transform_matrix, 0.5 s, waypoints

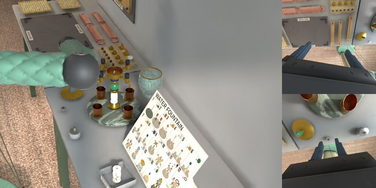R 533 79 144, 0 0 -100, 30 -95 0, 38. L 518 636 477, 0 0 -100, 0 -100 0, 110. Base. Camera 631 -1426 1185, 12 80 -58, 99 -11 5
right matrix: 0.953 0.302 0.002 0.533 0.302 -0.953 -0.003 0.079 0.001 0.003 -1.000 0.144; gripper: 0.038
left matrix: 1.000 0.000 -0.001 0.518 0.000 -1.000 0.000 0.636 -0.001 0.000 -1.000 0.477; gripper: 0.110
base: 0.000 0.000 0.000

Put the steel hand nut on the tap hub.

right matrix: 0.922 0.388 0.000 0.491 0.388 -0.922 0.000 0.079 0.000 0.000 -1.000 0.054
left matrix: 1.000 0.000 -0.002 0.518 0.000 -1.000 -0.001 0.636 -0.002 0.001 -1.000 0.477
